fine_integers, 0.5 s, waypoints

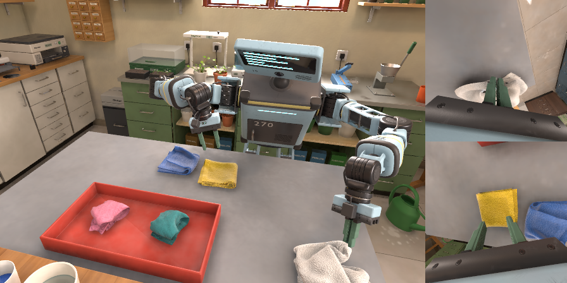R 471 -239 957, 1 25 -97, 18 -95 -25, 44. L 738 226 864, 44 -3 -90, 64 71 29, 4. Base. Camera 1313 -56 1476, -85 -18 -50, -22 98 2
47132,-23923,95715,-28747,-2574,-421,4395,73786,22647,86358,10374,24905,2040,422,0,0,0

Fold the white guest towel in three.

47720,-23323,96559,-26820,-5717,-1247,4395,70645,20831,92422,10567,25073,1905,0,1,5,0
